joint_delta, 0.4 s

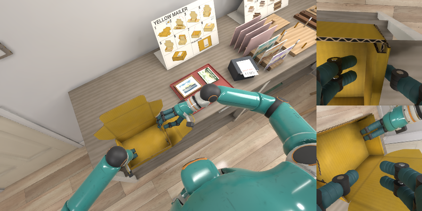R joints 41 46 -30 123 81 -60 -10, 394 -9 971, 13 83 -54, 27 50 82, 28, tips 0 -23 145, 12 22 147, -12 22 147. L joints 45 55 -45 126 53 -100 -23, 384 217 838, 19 8 -98, 0 100 8, 33, tips 0 25 145, 12 -25 146, -12 -24 146. Torso joints 477. Base. Camera 158 70 1609, 45 -15 -88, -48 -87 -11

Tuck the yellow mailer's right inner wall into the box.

R284595661474732531372506t500498500i500502500m500503500 L523476491450500506480517t500510500i500490500m500491500
